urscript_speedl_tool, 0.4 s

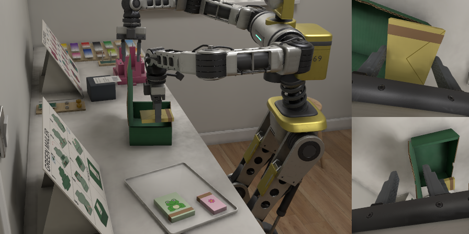R -167 553 1722, -1 96 -27, 100 3 4, 44. L -58 678 1484, 0 100 -1, 14 -1 -99, 80. Base. Camera 792, 1 42 91, 100 -1 0

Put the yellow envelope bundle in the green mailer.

speedl(in_tool([0.000, 0.000, 0.001, 0.00, 0.00, 0.00]), a=5) # right
rq_move(152) # right
speedl(in_tool([-0.019, -0.205, 0.004, 0.01, -0.01, 0.21]), a=5) # left
rq_move(88) # left
set_base([0.000, 0.000, 0.000])
